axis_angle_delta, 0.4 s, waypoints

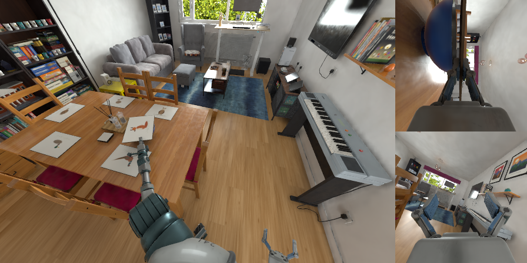R 373 -144 186, 66 48 58, 28 -87 40, 96. L 233 871 121, 41 91 2, 0 -2 100, 4. Base. Head 45 46. Camera 63 62 927, 49 49 -72, 70 -71 0

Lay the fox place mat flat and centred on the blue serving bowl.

right position: 0.0 0.0 0.0; rotation: 0.80 -0.59 0.01 0.5
left position: 0.0 0.0 -2.0; rotation: 0.19 -0.44 -0.88 0.6; gripper: 4.1
base: 0.0 0.0 0.0
head: 0.1 0.0
